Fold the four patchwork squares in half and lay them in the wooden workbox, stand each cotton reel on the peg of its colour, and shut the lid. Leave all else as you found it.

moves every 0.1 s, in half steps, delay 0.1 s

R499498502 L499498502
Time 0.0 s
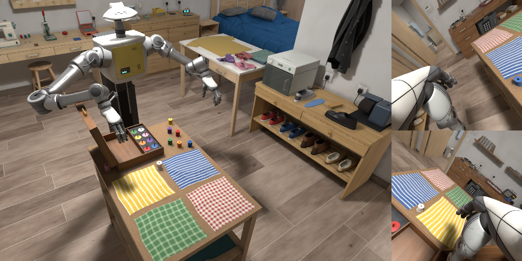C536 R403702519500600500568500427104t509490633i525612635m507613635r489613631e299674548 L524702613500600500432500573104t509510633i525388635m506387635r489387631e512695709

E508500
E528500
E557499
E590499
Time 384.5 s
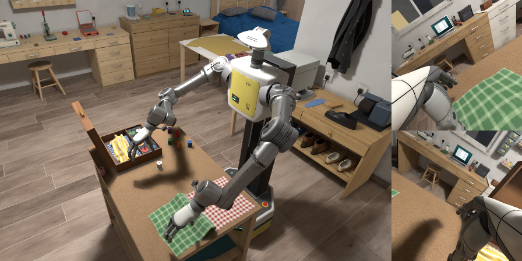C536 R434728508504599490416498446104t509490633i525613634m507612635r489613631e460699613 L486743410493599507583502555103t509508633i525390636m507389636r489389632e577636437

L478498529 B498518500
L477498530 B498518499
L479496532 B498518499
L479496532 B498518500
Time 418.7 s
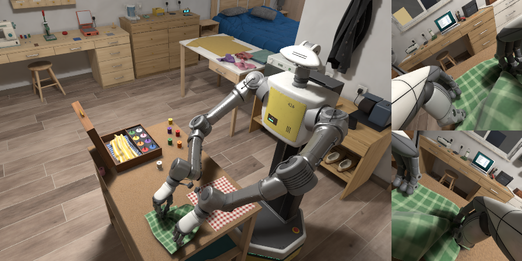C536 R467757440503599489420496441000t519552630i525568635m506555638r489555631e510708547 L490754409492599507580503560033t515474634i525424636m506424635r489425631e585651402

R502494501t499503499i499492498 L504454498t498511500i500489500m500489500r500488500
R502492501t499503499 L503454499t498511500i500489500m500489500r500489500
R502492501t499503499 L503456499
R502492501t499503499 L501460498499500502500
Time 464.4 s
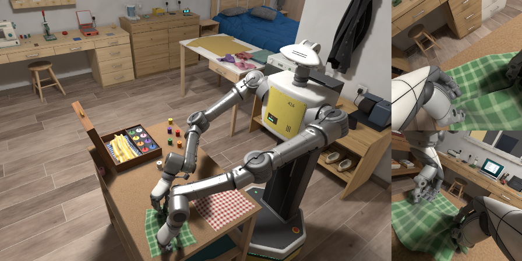C536 R467752440512598482429495430000t519552630i525568635m506555638r489555631e507705552 L478756406528591531577459550030t515474634i525428635m506427635r489426631e564675435

Rt499503499 Lt501496500i500505500m500505500r500504500
R502496501t499503499 Li500505500m500505500r500504500
Rt499503499 Lt501496500i500505500m500505500r500504500
Rt499503499 Lt501496500i500505500m500505500r500504500
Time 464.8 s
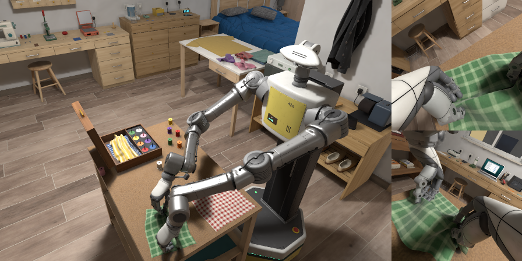C536 R467752440512598482429495430000t519552630i525568635m506555638r489555631e507705552 L478756406528591531576459550019t515470634i525435636m506434635r489431631e564675435

Rt499503499 Lt501496500i500506500m500505500r500504500
Rt499503499 Lt501496500i500506500m500505500r500504500
Rt499503499 Lt501496500i500506500m500505500r500504500
Rt499503499 Lt501496500i500506499m500505500r500504500
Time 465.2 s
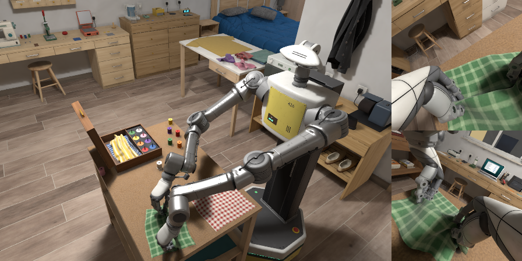C536 R467752440512598482429495430000t519552630i525568635m506555638r489555631e507705552 L478756406528591531576459550008t516465634i525442636m506440635r489436631e564675435

Rt499503499 Lt501496500i500506499m500505500r500504500
Rt499503499 Lt501496500i500505499m500505500r500504500
Rt499503499 Lt501495500m500506500r500504500
Rt499503499 Lt501494500r500504500
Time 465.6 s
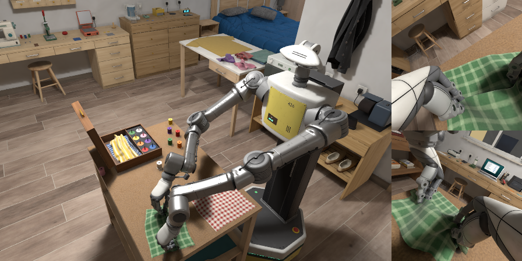C536 R467752440512598482429495430000t519552630i525568635m506555638r489555631e507705552 L478756406528591531576459550001t516463635i525446636m506445636r489441631e564675435

Rt499503499 Lt501495499i499503499m500503499r500505500
Rt499503499 Lt502481494i497511496m499507496r500506500
Rt499503499 Lt504468487i495517493m499511494
Rt499503499 Lt505463483i494520491m499513493
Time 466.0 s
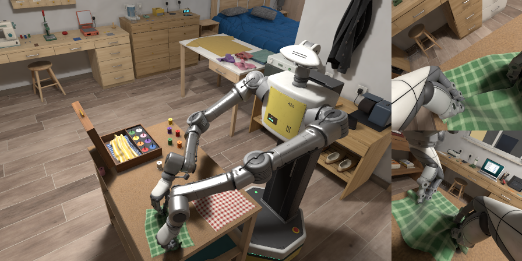C536 R467752440512598482429495430000t519552630i525568635m506555638r489555631e507705552 L478756406528591531576459550000t517461635i526448635m506446637r489448631e564675435

Rt499503499 Lt505464483
Rt499503499 Lt505464483
Rt499503499 Lt505464483
Rt499503499 Lt504465483
